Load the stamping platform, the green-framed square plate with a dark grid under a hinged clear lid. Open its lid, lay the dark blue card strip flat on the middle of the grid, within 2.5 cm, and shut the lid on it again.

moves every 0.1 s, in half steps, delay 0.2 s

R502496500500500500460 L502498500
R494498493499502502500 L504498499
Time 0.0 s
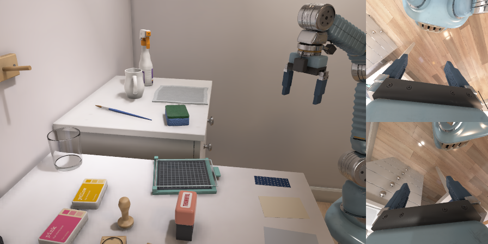C524 R590573463500600500562500421094e655553488 L633572398500600500562500421094e701553383

R484500483497506505500 L505498497
R463504465494512512500 L507496494
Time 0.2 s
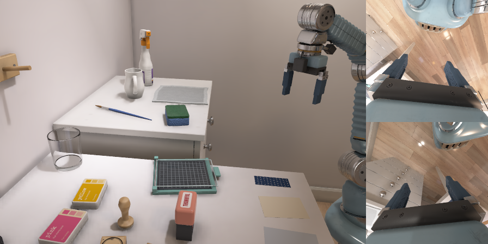C524 R589573462500600500561500421077e654553488 L633573398500600500562500421094e701553383

R438506447492518516500 L510496489
R420508432490522521500 L513498487
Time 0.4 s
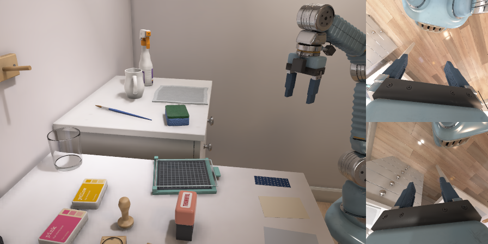C524 R586573459496600498558501419054e652553487 L633573398500600500561500421094e701553382

R413510428489524523500 L515498484
R412510424487524526500 L516496482
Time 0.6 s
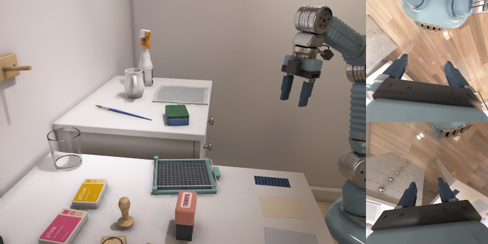C524 R580574454492600496553501416054e650553487 L634572397500600500561500421094e702553382

R410512424487524526500 L518496479
R410512424487524524500 L520498479
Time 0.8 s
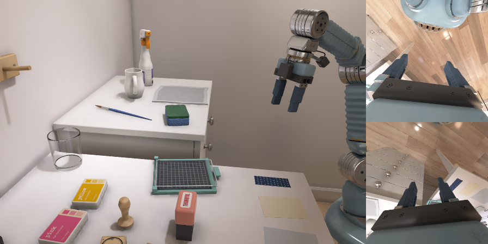C524 R569576445481598493544502410054e640554487 L636573395500600500562500421094e704553380

R411514426489524525500 L520498479
R411516426489524525500 L520496479
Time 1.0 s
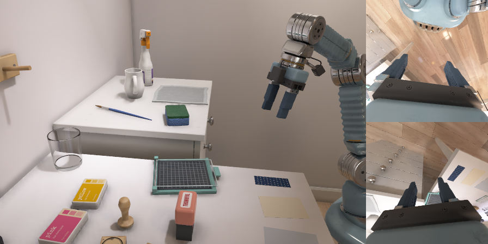C524 R559578438473596491536502407054e633556486 L638573393500600500562500421094e706553379

R413520426491524525500 L519496477
R414522430493522524500 L518498479
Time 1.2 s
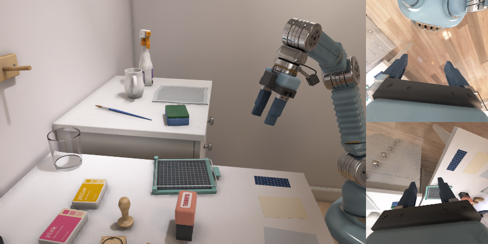C524 R550579430464593491528501404054e625559484 L639573390500600500562500421094e708552378

R416524431494522526500 L518498481
R424524440495520524500 L517498484
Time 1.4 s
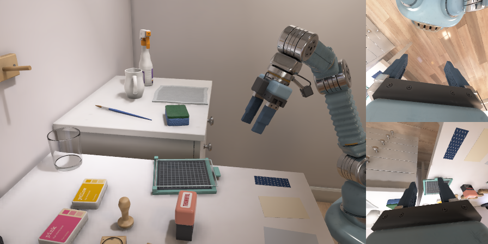C524 R541582423457590492520501402054e617561480 L641573388500600500562500421094e710552377

R439520449496516519500e450528462 L513496485
R456512463497512513500 L510496489
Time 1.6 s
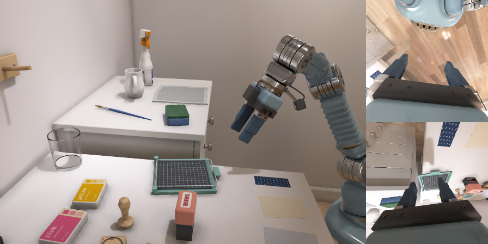C524 R533585417449586494512501401054e612564476 L643573386500600500562500421094e712552376

R470506476498508511500 L509496494
R485500487499504506500 L507498496
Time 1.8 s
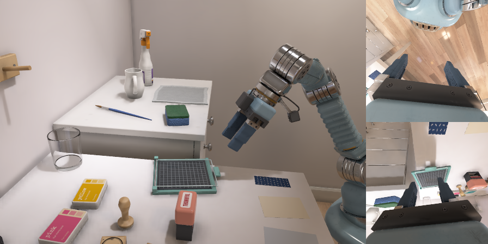C524 R528587413445584496508500400054e607567473 L643572385500600500562500421094e712552375

hold
hold
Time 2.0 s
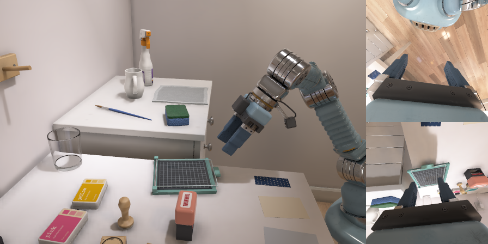C524 R526587411443582497506500400054e606568471 L644572385500600500562500421094e713552375

hold
hold
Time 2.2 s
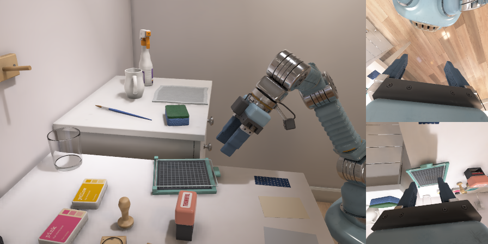C524 R526588411443582497506500400054e606568471 L644573385500600500562500421094e713552375

hold
L502496501
R504494501 L504494501
hold
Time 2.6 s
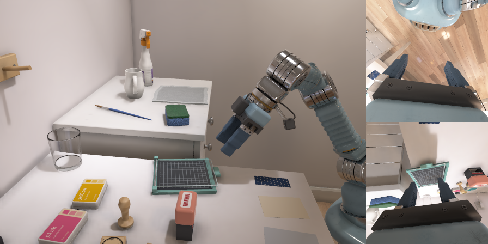C524 R526587411443582497506500400054e606568471 L644572385500600500562500421094e713552375

hold
hold
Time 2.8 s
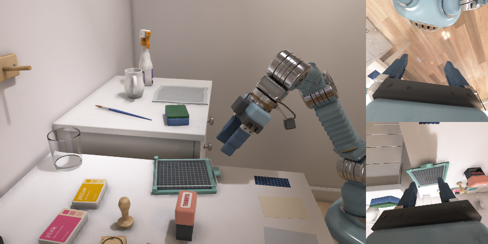C524 R526587411443582497506500400054e606567471 L644572385500600500562500421094e713552375

R500504500499500504500
R498514499500500508500
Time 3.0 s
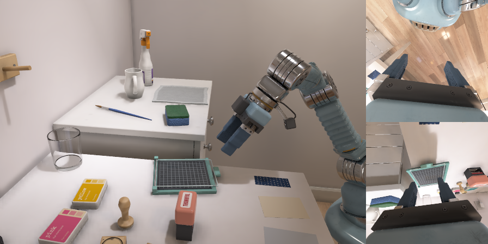C524 R526587411443582497506500400054e606567471 L644572385500600500562500421094e713552375

R493528497499500515500
R490540494498500519500
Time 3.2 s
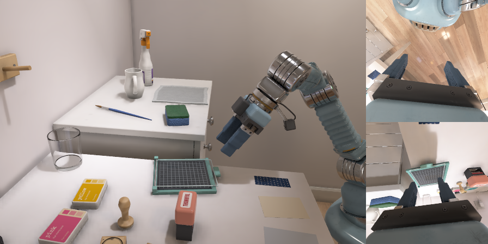C524 R525588411441581496506500400054e607567472 L644572385500600500562500421094e713552375

R490544494498498519500
R491544496500498516500
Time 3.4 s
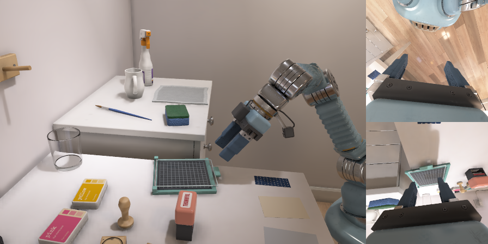C524 R524593410436576496506500400054e609566475 L644572385500600500562500421094e713552375

R491538498498500511500
R493530497499500506500
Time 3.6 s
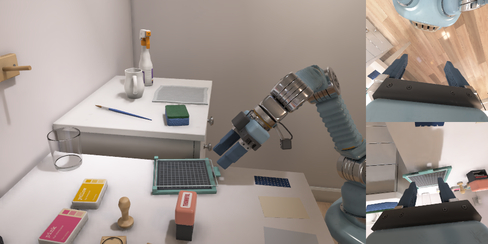C524 R523598410431572496506500400054e610565477 L644572385500600500562500421094e713552375

R496518499
R498510500
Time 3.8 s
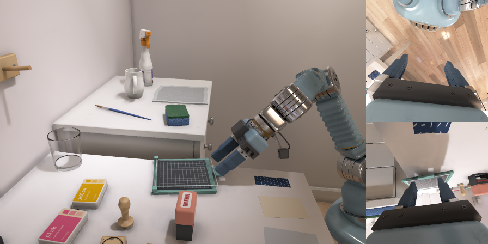C524 R522602410429571496506500400054e610565477 L644572385500600500562500421094e713552375

R500500500
hold
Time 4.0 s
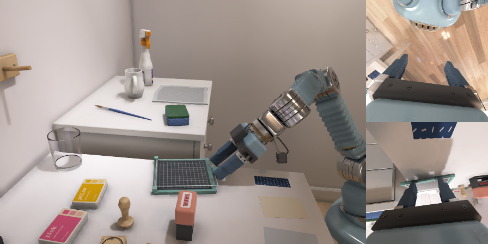C524 R521603410429570496506500400054e610565477 L644572385500600500562500421094e713552375

R502496500500500500482
hold
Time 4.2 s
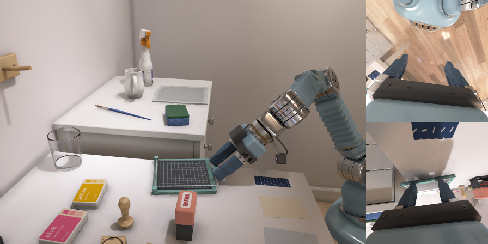C524 R521604410429571496506500400054e610565477 L644572385500600500562500421094e713552375

hold
hold
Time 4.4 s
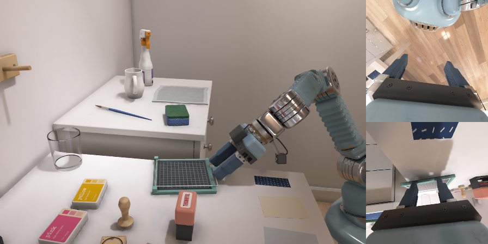C524 R521604410429571496506500400040e610565477 L644572385500600500562500421094e713552375

hold
R502496500500500500496
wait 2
R502490500499500504500
R502480500498500511500
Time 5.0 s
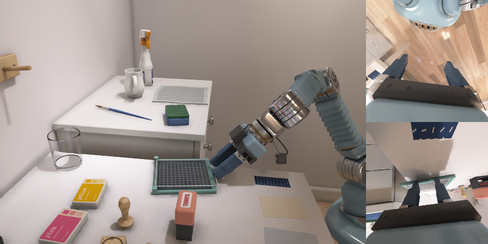C524 R521604410429571496506500400040e610565477 L644572385500600500562500421094e713552375

R502466500499500515500
R500454500499500515500
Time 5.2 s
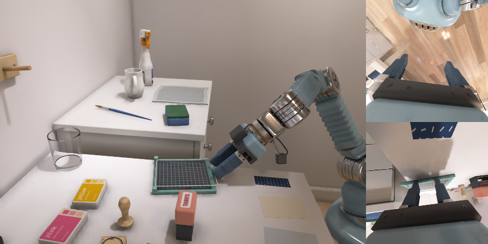C524 R521602410427568495506500400040e611565477 L644572385500600500562500421094e713552375

R494440499498500517505
R487428499499498521500
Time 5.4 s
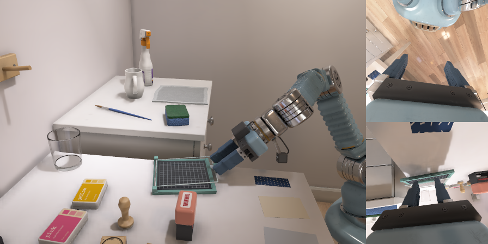C524 R521598410424565495506500400040e612564477 L644572385500600500562500421094e713552375

R479422499499500521500
R469418499499500523500
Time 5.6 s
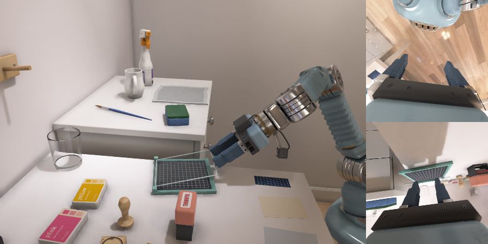C524 R520591409420560495507500400040e613563477 L644572385500600500562500421094e713552375

R456418498497500523500
R446420496498500525500
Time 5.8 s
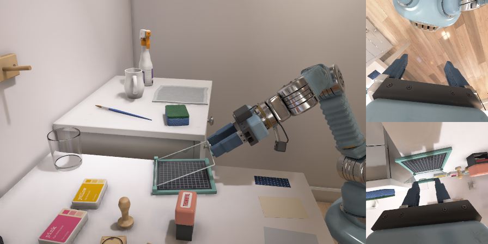C524 R518585409417555495506500400040e613563477 L644572385500600500562500421094e713552375

R435426495498500525500e464522476
R427434495498500525500e456528471
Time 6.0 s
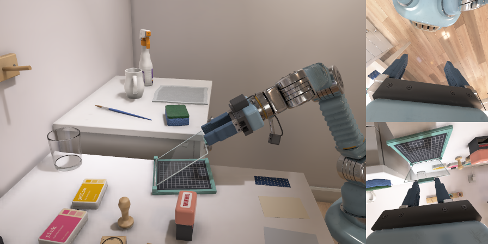C524 R511576409412547494507500400040e611565474 L644572385500600500562500421094e713552375

R421444496498500525500
R417456495498500525500
